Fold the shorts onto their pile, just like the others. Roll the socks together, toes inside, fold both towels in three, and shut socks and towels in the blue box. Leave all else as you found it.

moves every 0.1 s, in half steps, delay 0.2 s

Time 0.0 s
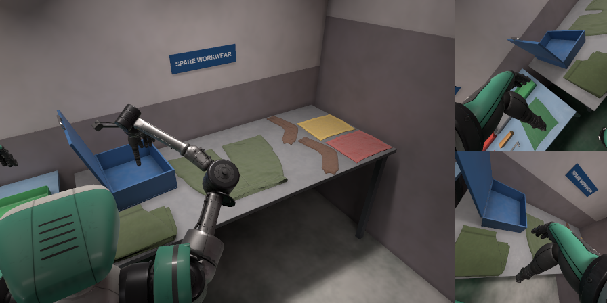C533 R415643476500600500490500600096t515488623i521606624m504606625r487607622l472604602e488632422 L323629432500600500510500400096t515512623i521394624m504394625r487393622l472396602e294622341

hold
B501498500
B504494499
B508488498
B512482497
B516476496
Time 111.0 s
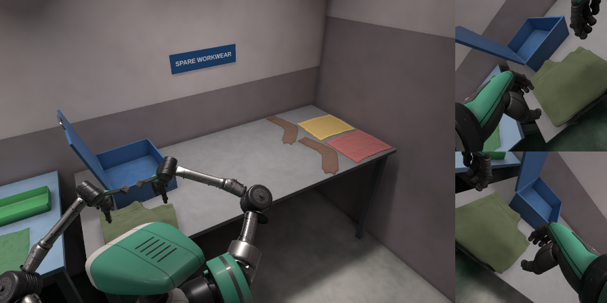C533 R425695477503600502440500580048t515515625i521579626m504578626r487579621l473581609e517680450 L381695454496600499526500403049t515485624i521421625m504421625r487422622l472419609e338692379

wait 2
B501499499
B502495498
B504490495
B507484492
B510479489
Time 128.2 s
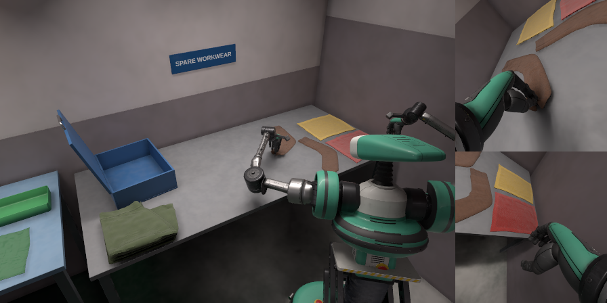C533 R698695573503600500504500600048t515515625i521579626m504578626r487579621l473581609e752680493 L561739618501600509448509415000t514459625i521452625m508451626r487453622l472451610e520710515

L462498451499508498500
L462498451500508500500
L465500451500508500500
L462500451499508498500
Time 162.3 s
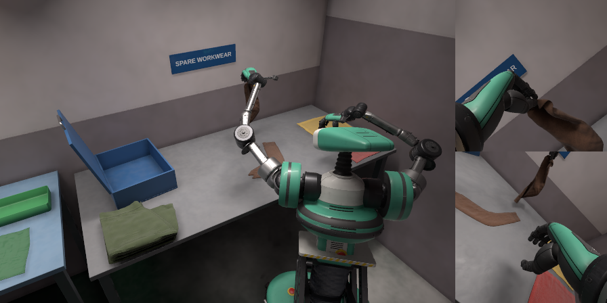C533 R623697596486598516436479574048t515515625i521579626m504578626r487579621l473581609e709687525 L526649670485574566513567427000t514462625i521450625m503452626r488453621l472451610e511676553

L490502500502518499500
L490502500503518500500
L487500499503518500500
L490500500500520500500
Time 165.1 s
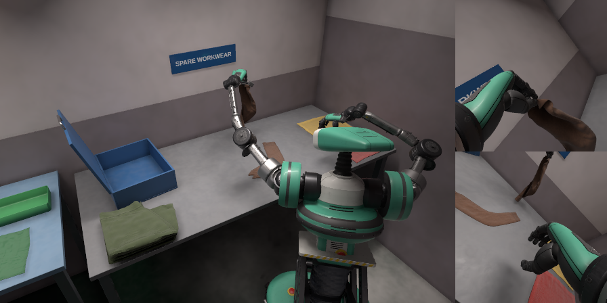C533 R623698596486598516436479574048t515515625i521579626m504578626r487579621l473581609e709687525 L519651671522572566475570433000t514462625i521451625m503452626r488453621l472451610e512679555

hold
hold
L503504500
L506510501
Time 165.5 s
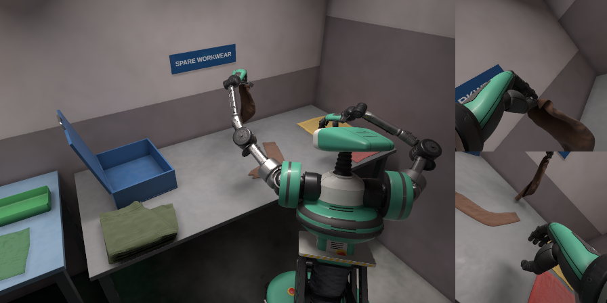C533 R623697596486598516436479574048t515515625i521579626m504578626r487579621l473581609e709687525 L519651671522572566475570433000t514462625i521451625m503452626r488453621l472451610e512679555

L510518503
L513524505
L518526504500500503500e485514493
L522526507e488512494
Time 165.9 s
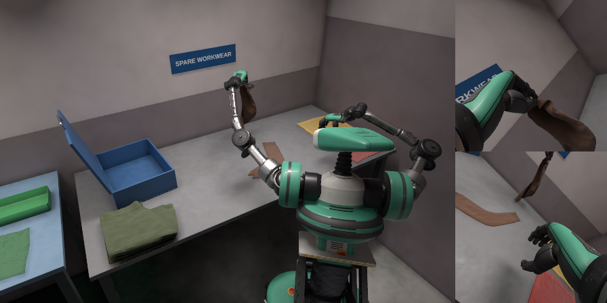C533 R623697596486598516436479574048t515515625i521579626m504578626r487579621l473581609e709687525 L521654672522572566475570433000t514462625i521451625m503452626r488453621l472451610e510682555

L523524505
L525526507
L526524509498498501500
L527524507
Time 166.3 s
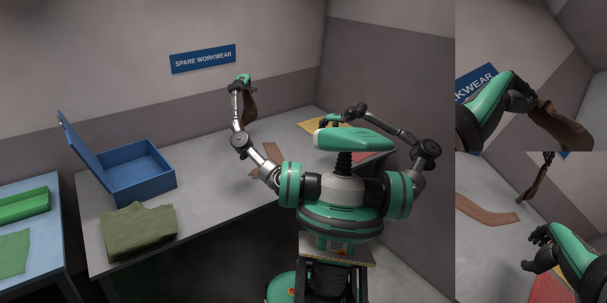C533 R623697596486598516436479574048t515515625i521579626m504578626r487579621l473581609e709687525 L525660673521572566474569433000t514462625i521451625m503452626r488453621l472451610e508684554

L529522509497498500500
L529522509
L530520508498498501500
L530520508
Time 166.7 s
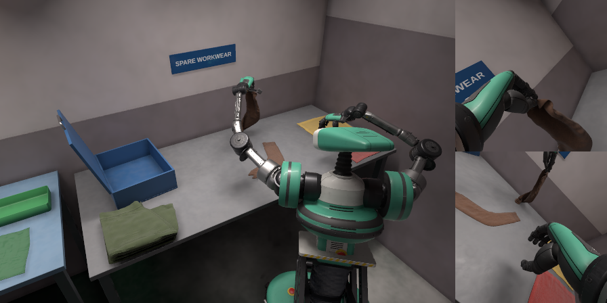C533 R623697596486598516436479574048t515515625i521579626m504578626r487579621l473581609e709687525 L531665675520573565475568431000t514462625i521451625m503452626r488453621l472451610e508686555

L530520508498498501500
L530520508
L532520507498498501500
L531520505498496501500
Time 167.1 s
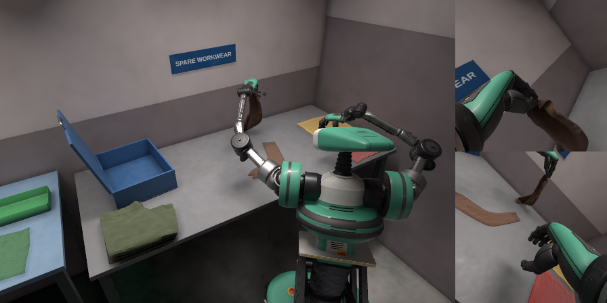C533 R623697596486598516436479574048t515515625i521579626m504578626r487579621l473581609e709687525 L538670677519574564475567430000t514462625i521451625m503452626r488453621l472451610e509687556

L531520505
L529520506500496500500
L531520505e503496505
L532518504497498500500
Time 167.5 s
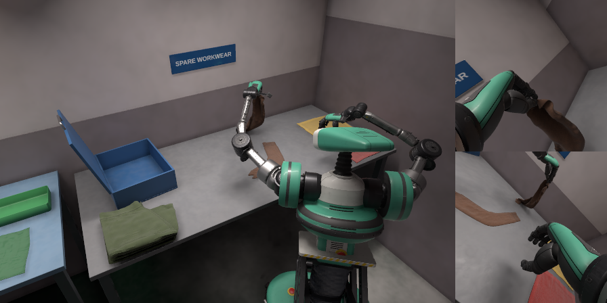C533 R623697596486598516436479574048t515515625i521579626m504578626r487579621l473581609e709687525 L544674679516575564477566429000t514462625i521451625m503452626r488453621l472451610e510688556

L531518502497498500500
L531518502498496501500
L532520504
L534518503500496500500
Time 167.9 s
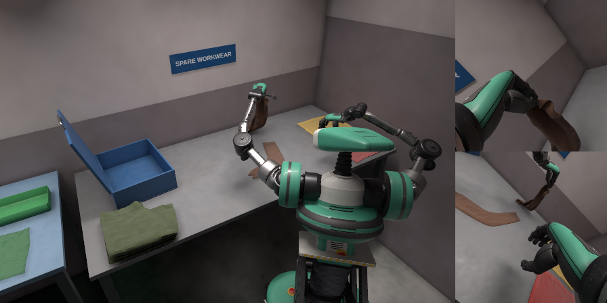C533 R623697596486598516436479574048t515515625i521579626m504578626r487579621l473581609e709687525 L550678680515576563478565427000t514462625i521451625m503452626r488453621l472451610e511688557

L531516502
L527514500498498501500
L520510500498498501500
L517508500
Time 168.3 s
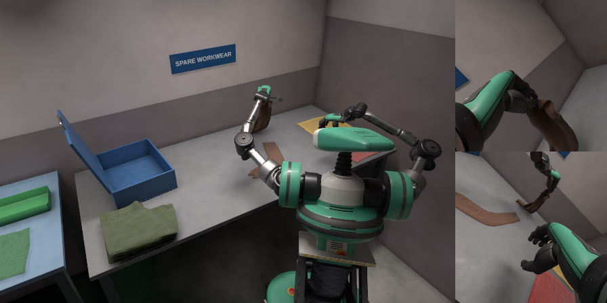C533 R623697596486598516436479574048t515515625i521579626m504578626r487579621l473581609e709687525 L556682680513577563479564426000t514462625i521451625m503452626r488453621l472451610e513688558

hold
hold
hold
hold
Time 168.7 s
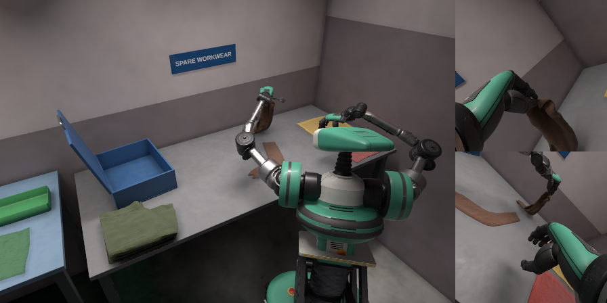C533 R623697596486598516436479574048t515515625i521579626m504578626r487579621l473581609e709687525 L558683680513577563480564426000t514462625i521451625m503452626r488453621l472451610e513688559

hold
L503500493
L505502487500502500500
L509504479497504500500
L511506475497506500500
L513506471497508500500
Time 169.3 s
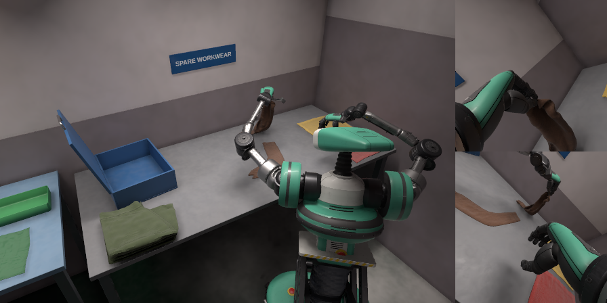C533 R623697596486598516436479574048t515515625i521579626m504578626r487579621l473581609e709687525 L559683678514577562478564426000t514462625i521451625m503452626r488453621l472451610e512689558

L513508466497508500500
L512506465496508501500
L512506465497508502500
L513504466498508501500e480496482
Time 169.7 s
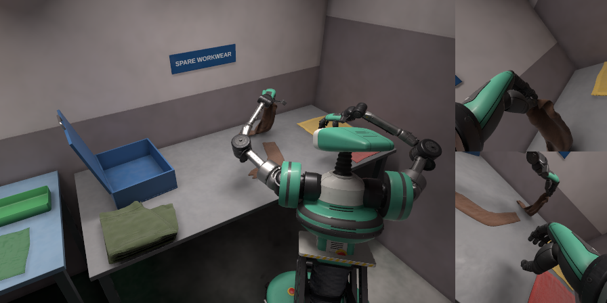C533 R623697596486598516436479574048t515515625i521579626m504578626r487579621l473581609e709687525 L562685671517578560474562426000t514462625i521451625m503452626r488453621l472451610e507690555

L510506466497508500500e479496481
L509502464497508500500e480498482
L506506464496510501500e481506484
L506504467497510502500e480506482
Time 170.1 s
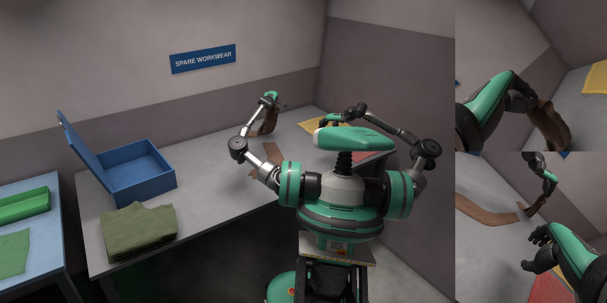C533 R623698596486598516436479574048t515515625i521579626m504578626r487579621l473581609e709686525 L564686664520579558470561427000t514462625i521451625m503452626r488453621l472451610e503690551

L502502464498508501500e480506482
L500504463498508501500
L499500461497510500500
L497500461496510501500
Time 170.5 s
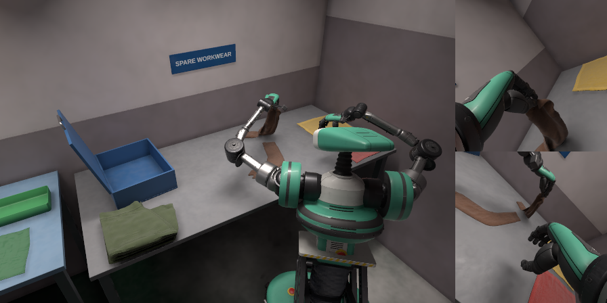C533 R623697596486598516436479574048t515515625i521579626m504578626r487579621l473581609e709687525 L565687657523580555465560428000t514462625i521451625m503452626r488453621l472451610e499691548

L497502461497508502500
L496502463497508502500
L494500467498508501500
L494500475
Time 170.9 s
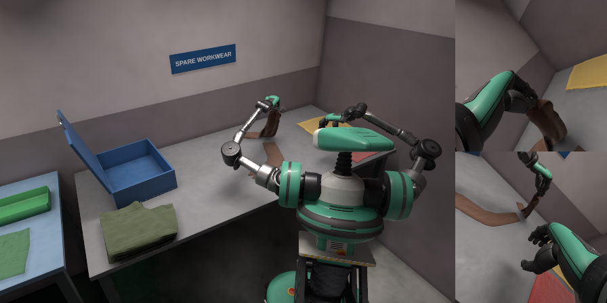C533 R623697596486598516436479574048t515515625i521579626m504578626r487579621l473581609e709687525 L564687650525581553461558429000t514462625i521451625m503452626r488453621l472451610e495693544

L496500481497504500500
L499500488
L499498496
hold
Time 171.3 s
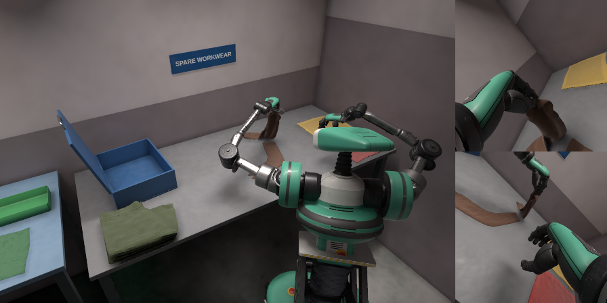C533 R623697596486598516436479574048t515515625i521579626m504578626r487579621l473581609e709687525 L563688645527582551458557429000t514461625i521451625m503452626r488453621l472451610e493693541

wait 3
L509498499
L519496499
L530494498501498502500
L535494497
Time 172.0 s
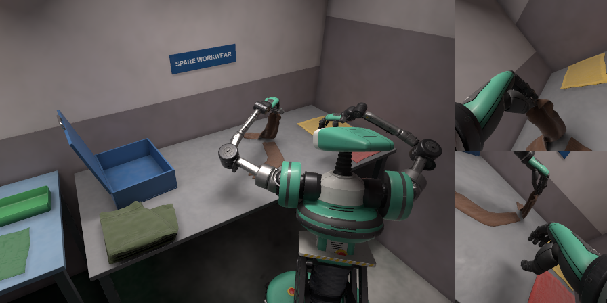C533 R623697596486598516436479574048t515515625i521579626m504578626r487579621l473581609e709687525 L564687645527582551458557429000t514461625i521451625m503452626r488453621l472451610e494693542

L540494494502498499500
L537494490502498499500
L535494487500496500500
L531494485500496500500e507488507
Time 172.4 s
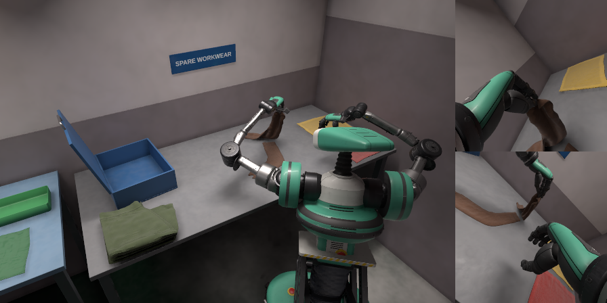C533 R623698596486598516436479574048t515515625i521579626m504578626r487579621l473581609e709687525 L572686645526582552459558429000t514461625i521451625m503452626r488453621l472451610e496692544

L528494480e504488502
L520496476500498500500
L515500472498500501500
L510500469498502501500
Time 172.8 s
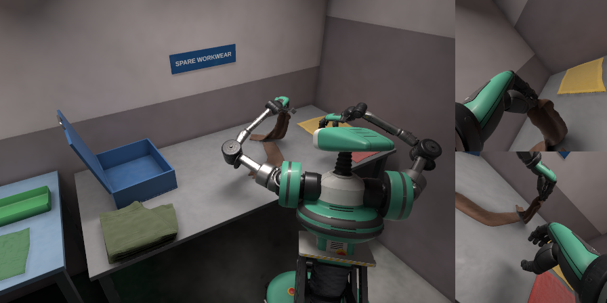C533 R623697596486598516436479574048t515515625i521579626m504578626r487579621l473581609e709687525 L577685642525582552461558428000t514461625i521451625m503452626r488453621l472451610e497690545

L504500465498504501500
L499500461497506502500
L497500461497506502500
L493500463497506502500
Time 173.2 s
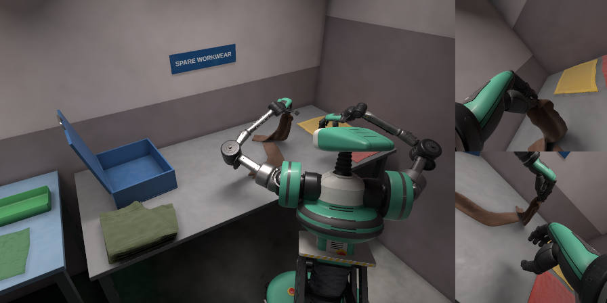C533 R623698596486598516436479574048t515515625i521579626m504578626r487579621l473581609e709687525 L579686634525583550459556428000t514461625i521451625m503452626r488453621l472451610e495691543

L491500467
L490500468498504501500
L487502468498506501500
L482502468498506501500
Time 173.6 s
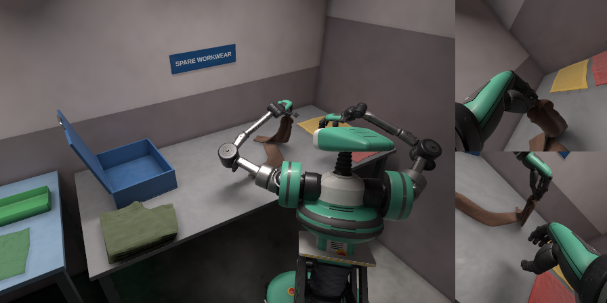C533 R623698596486598516436479574048t515515625i521579626m504578626r487579621l473581609e709687525 L578686627525584549456555429000t514461625i521451625m503452626r488453621l472451610e492692539

L481502470497506500500
L479502471
L477502472498504501500
L477500475498504501500
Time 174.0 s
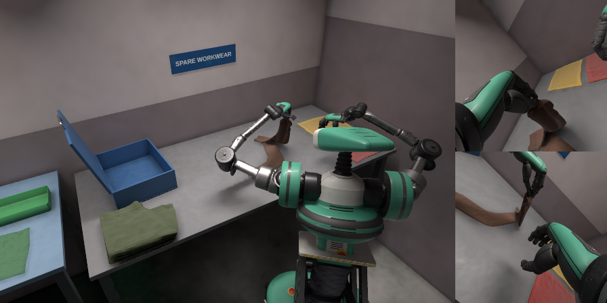C533 R623697596486598516436479574048t515515625i521579626m504578626r487579621l473581609e709687525 L574687621527584547453554430000t514461625i521451625m503452626r488453621l472451610e488694533

L480500480500504500500
L483500487
L491500494
L498500497498502501500
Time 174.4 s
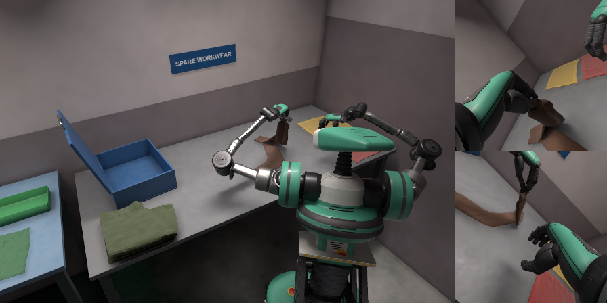C533 R623697596486598516436479574048t515515625i521579626m504578626r487579621l473581609e709687525 L570687617528584546452554431000t514461625i521451625m503452626r488453621l472451610e486696528

hold
hold
L500498500
hold
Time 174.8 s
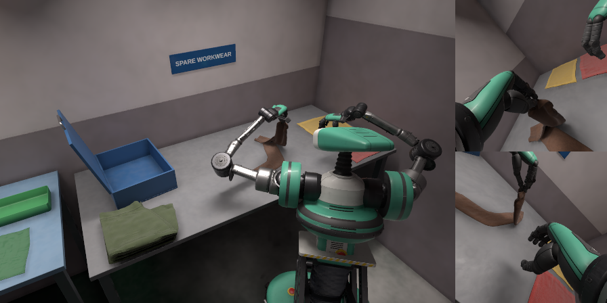C533 R623697596486598516436479574048t515515625i521579626m504578626r487579621l473581609e709687525 L569687616528585545451553431000t514461625i521451625m503452626r488453621l472451610e486696528

hold
L498500494
L498500487
L495500479
L494500475498502501500
L492502471
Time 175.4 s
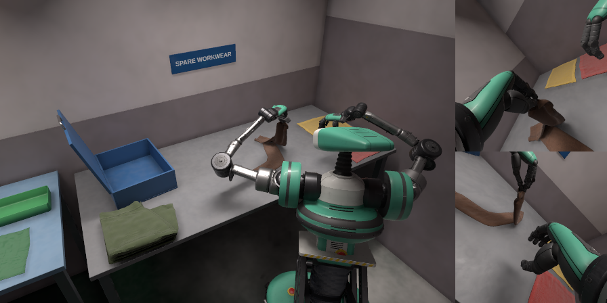C533 R623698596486598516436479574048t515515625i521579626m504578626r487579621l473581609e709687525 L569687615528585545451553431000t514461625i521451625m503452626r488453621l472451610e485696527

L491504470498504501500
L490506468498504501500
L490506468497504502500
L490506468
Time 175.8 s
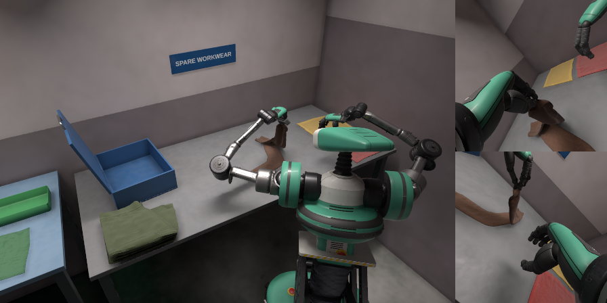C533 R623697596486598516436479574048t515515625i521579626m504578626r487579621l473581609e709687525 L567688608528585544449552431000t514461625i521451625m503452626r488453621l472451610e483698522

L488504469498502501500
L488506469498504501500
L486508470497504502500
L486510470497504502500
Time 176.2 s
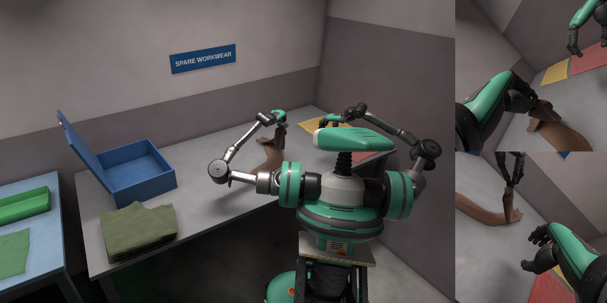C533 R623697596486598516436479574048t515515625i521579626m504578626r487579621l473581609e709687525 L565690602528586542447550432000t514461625i521451625m503452626r488453621l472451610e481700517

L487510472497504502500
L486510473497504502500e493514480
L486510473497504502500e495518479
L484510474497504502500
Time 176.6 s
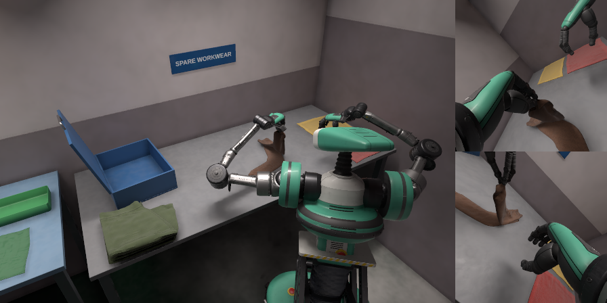C533 R623697596486598516436479574048t515515625i521579626m504578626r487579621l473581609e709687525 L562692596527588540444548432000t514461625i521451625m503452626r488453621l472451610e480702511

L487510478497504502500
L489510481
L492508486
L495504493498500501500
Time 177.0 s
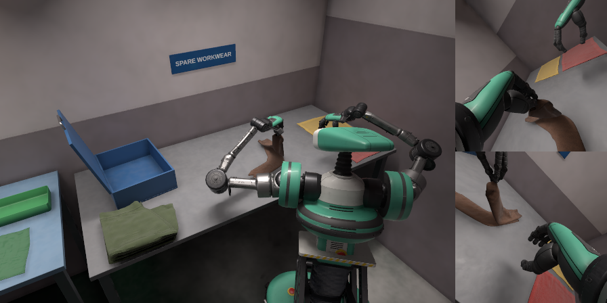C533 R623697596486598516436479574048t515515625i521579626m504578626r487579621l473581609e709687525 L560694591527589538442546433000t514461625i521451625m503452626r488453621l472451610e479705507

hold
hold
hold
L499498498
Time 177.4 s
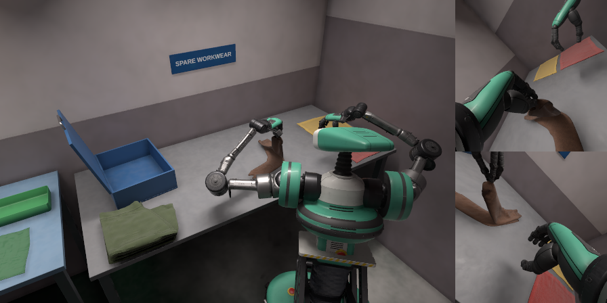C533 R623698596486598516436479574048t515515625i521579626m504578626r487579621l473581609e709687525 L559695591527589537442545433000t514461625i521451625m503452626r488453621l472451610e479705506

hold
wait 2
L499502496
L496506491498502501500
L491510484
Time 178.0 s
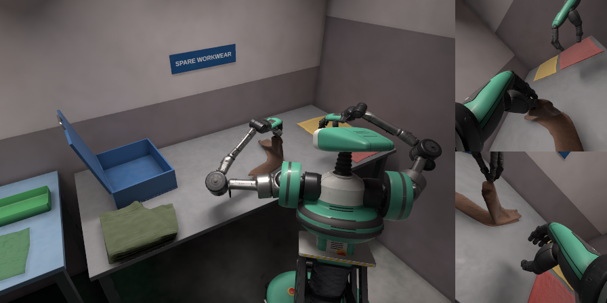C533 R623697596486598516436479574048t515515625i521579626m504578626r487579621l473581609e709687525 L559695591527589537442545433000t514461625i521451625m503452626r488453621l472451610e479705505

L489514481497502502500
L489516478497502502500
L488518477495502503500
L487520478495502503500
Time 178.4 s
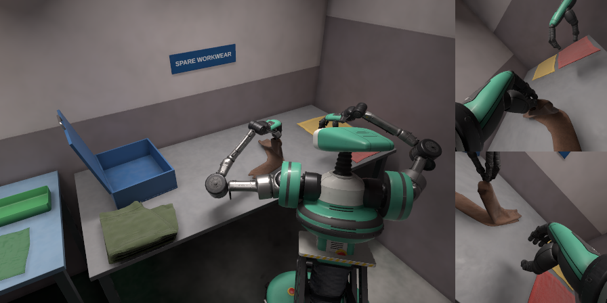C533 R623697596486598516436479574048t515515625i521579626m504578626r487579621l473581609e709687525 L557698587526590535440544432000t514461625i521451625m503452626r488453621l472451610e479707501

L485520479495502503500
L484520482497502502500
L484520482498502504500
L484520484495504503500
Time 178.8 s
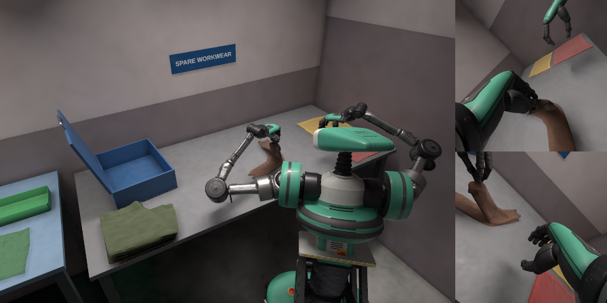C533 R623697596486598516436479574048t515515625i521579626m504578626r487579621l473581609e709687525 L554701583525591532439541432000t514461625i521451625m503452626r488453621l472451610e479709496

L483522487495504503500
L483522490495502503500
L481524491496500505500e502512482
L481522491496502505500e506514484
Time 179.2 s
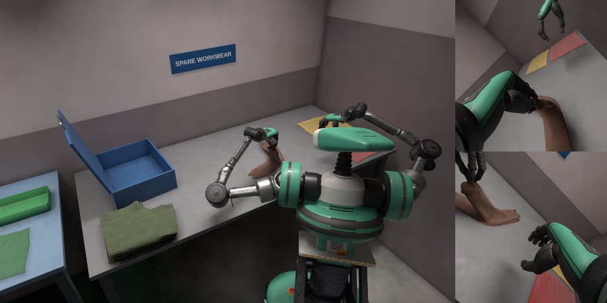C533 R623698596486598516436479574048t515515625i521579626m504578626r487579621l473581609e709687525 L551706580523593529436537432000t514461625i521451625m503452626r488453621l472451610e480711491

L481524491495502503500
L481522491495502503500
L483526490495502506500
L483526490496502505500
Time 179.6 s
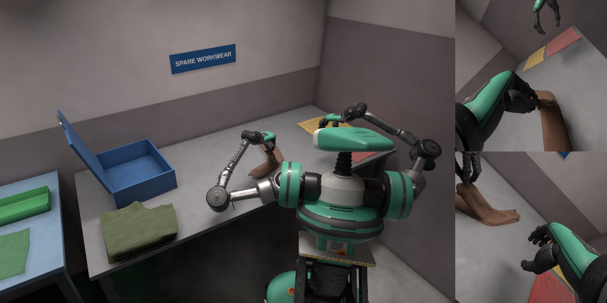C533 R623697596486598516436479574048t515515625i521579626m504578626r487579621l473581609e709687525 L547711578521594527435534432000t514461625i521451625m503452626r488453621l472451610e480714487

L484526492496500505500
L481526491495500503500
L483524490495502503500
L481526491495502503500
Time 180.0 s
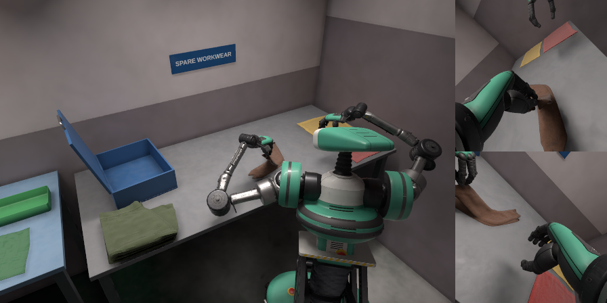C533 R623698596486598516436479574048t515515625i521579626m504578626r487579621l473581609e709687525 L544716576518595524433530432000t514461625i521451625m503452626r488453621l472451610e481715484

L484526492496502505500
L483526493496502505500e505508487
L485526493496502505500e505508489
L484526494496500505500e506506491
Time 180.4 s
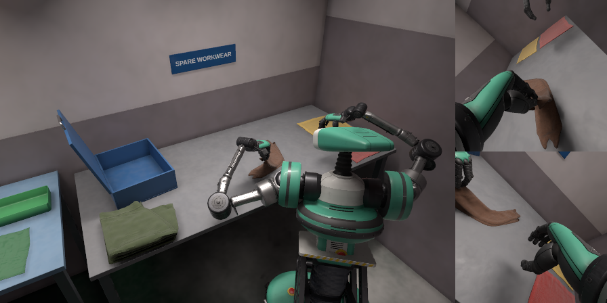C533 R623697596486598516436479574048t515515625i521579626m504578626r487579621l473581609e709687525 L540722574516597520431525432000t514461625i521451625m503452626r488453621l472451610e482716480

L484524494495500506500
L484524494
L482526496495502503500
L483528497495500503500
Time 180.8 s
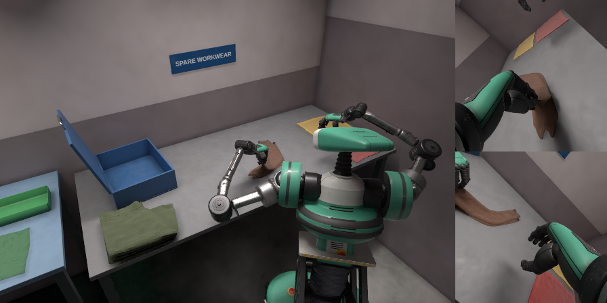C533 R623697596486598516436479574048t515515625i521579626m504578626r487579621l473581609e709687525 L537727573513598517430521431000t514461625i521451625m503452626r488453621l472451610e483716478

L483526497496500505500
L482526498496500505500
L482526498496502505500
L483526500495502503500
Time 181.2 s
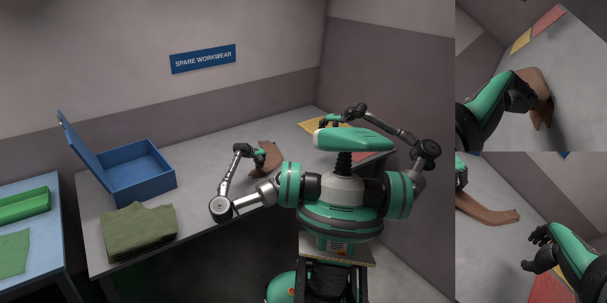C533 R623697596486598516436479574048t515515625i521579626m504578626r487579621l473581609e709687525 L533733572510598514429517431000t514461625i521451625m503452626r488453621l472451610e484716476

L486522500495500503500
L488516501498500504500
L492512499
L496508498498500501500
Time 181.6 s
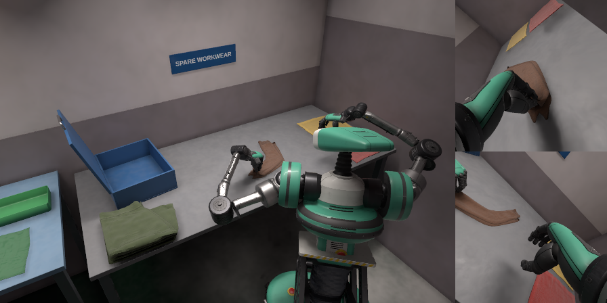C533 R623697596486598516436479574048t515515625i521579626m504578626r487579621l473581609e709687525 L530738572508599511429513431000t514461625i521451625m503452626r488453621l472451610e484715475

hold
hold
L500498500
hold
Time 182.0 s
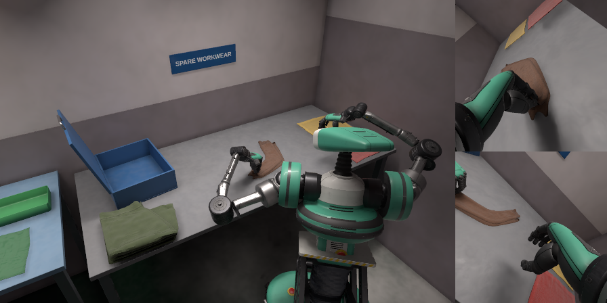C533 R623697596486598516436479574048t515515625i521579626m504578626r487579621l473581609e709687525 L529739572507599511429512431000t514461625i521451625m503452626r488453621l472451610e484715475

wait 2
L495502496501502502500e503510500
L491506491500504503500
L487508489500506503500
L489506488
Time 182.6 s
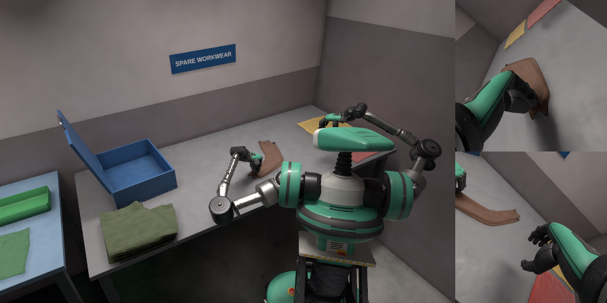C533 R623697596486598516436479574048t515515625i521579626m504578626r487579621l473581609e709687525 L528739572506599511428512432000t514461625i521451625m503452626r488453621l472451610e484716474

L493504493498502501500
hold
hold
hold
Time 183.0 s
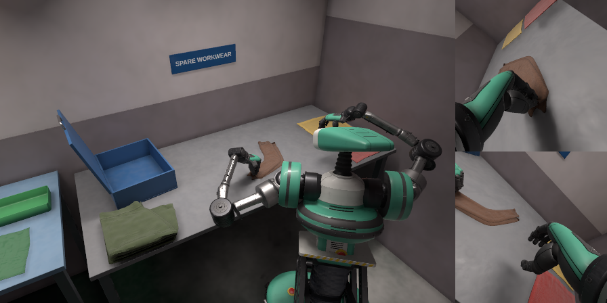C533 R623698596486598516436479574048t515515625i521579626m504578626r487579621l473581609e709687525 L527741570505599510426511433000t514461625i521451625m503452626r488453621l472451610e485716473

L500498500t504470486i498514494m502506496r499497501l499497500
Lt502493496i500495500m500489500r498484503l497486502
L501498502500502500500t501520500i500473502m500473501r499468502l498472502
L501498502t500530501i499470501m500467501r500468500l501470500
L501498502t500532501i499472499m501478499r501480498l502480498
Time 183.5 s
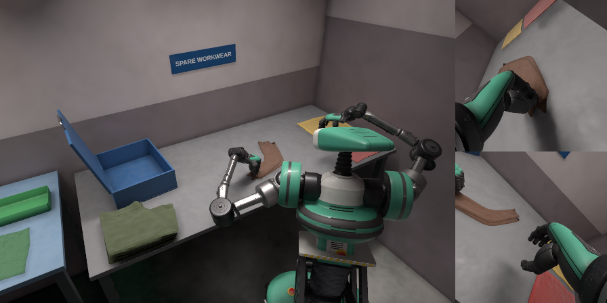C533 R623697596486598516436479574048t515515625i521579626m504578626r487579621l473581609e709687525 L527740570505599510426510434004t515461623i522443626m503440626r486437624l469436612e484716474

L500498503t500516499i499486498m501488498r501491498l502490498
L500498503500500503500l502494499
L501498502t500501500i500499500
hold
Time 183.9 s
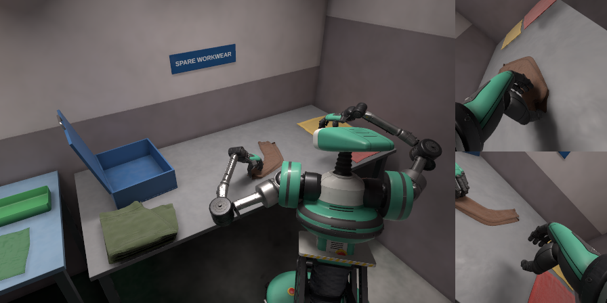C533 R623697596486598516436479574048t515515625i521579626m504578626r487579621l473581609e709687525 L527740571505599509426510434060t515490624i521416625m504416625r487416622l472414610e484716474

L501498502
Ll499499499
L501498502500502500500l500500499
L501498502
